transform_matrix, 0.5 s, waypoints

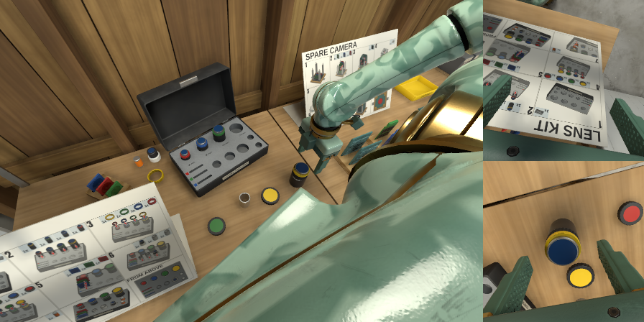R 234 -440 933, 0 0 -100, -94 33 1, 72. L 363 268 1127, -1 1 -100, 30 95 1, 110. Base. Head -42 55. Camera 95 -48 1445, 43 -38 -82, -67 -74 0
right matrix: -0.328 -0.945 -0.004 0.234 -0.945 0.328 0.004 -0.440 -0.002 0.005 -1.000 0.933; gripper: 0.072
left matrix: -0.955 0.298 -0.005 0.363 0.298 0.955 0.007 0.268 0.007 0.005 -1.000 1.127; gripper: 0.110
base: 0.000 0.000 0.000
head: -0.734 0.959

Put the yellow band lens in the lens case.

right matrix: -0.327 -0.945 -0.005 0.241 -0.945 0.327 0.004 -0.430 -0.002 0.006 -1.000 0.873
head: -0.732 0.958
